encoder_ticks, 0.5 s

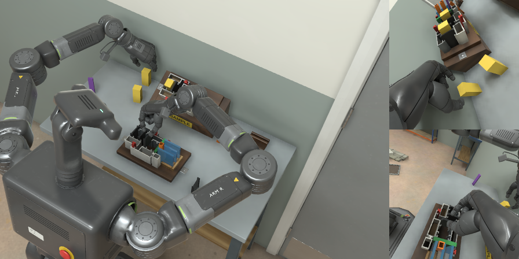R joints 109 32 -91 101 126 -59 -16, 407 13 122, -29 6 -95, 10 99 3, 4, tips 15 33 125, 16 61 125, 7 44 74, -10 40 66, -22 39 59. L joints 102 38 -86 63 113 -61 -68, 676 202 92, 34 5 -94, -15 99 0, 32, tips 15 -14 124, 15 -79 125, 7 -43 74, -10 -41 66, -21 -39 60. Torso joints 186. Base. Camera -345 -509 1277, 57 27 -78, 50 -86 7
3287,2413,1012,3202,3479,1378,1862,4,15,33,125,16,61,125,7,44,74,-10,40,66,-22,39,59,3210,2479,1064,2768,3334,1352,1276,32,15,-14,124,15,-79,125,7,-43,74,-10,-41,66,-21,-39,60,186,0,0,2048

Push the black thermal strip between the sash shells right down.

3346,2393,993,3287,3327,1430,1890,4,15,33,125,15,60,125,7,44,74,-10,40,66,-21,39,59,3210,2479,1064,2768,3334,1352,1276,32,14,-15,124,15,-79,125,7,-44,73,-10,-41,66,-21,-39,60,186,0,0,2048
